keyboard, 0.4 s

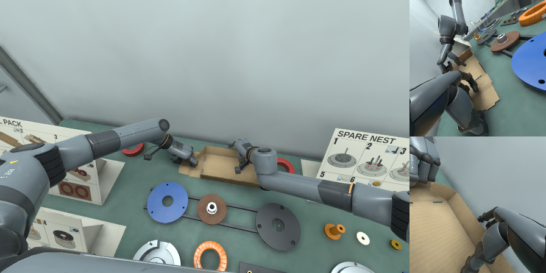R 145 694 437, -4 98 17, -29 -18 94, 70, tips 16 -13 122, 29 104 124, 6 44 75, -13 40 67. L -79 715 406, 13 99 -1, -98 13 17, 25, tips 17 -17 108, 26 -73 109, 6 -44 75, -13 -40 67. Base. Head 6 52. Camera 718, 0 79 62, 100 0 0

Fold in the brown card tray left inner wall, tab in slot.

R> a2 w1 x14 thumb 1 0 0 L> d2 r12 x14 thumb 0 -2 -1 B 0 0 -0.1
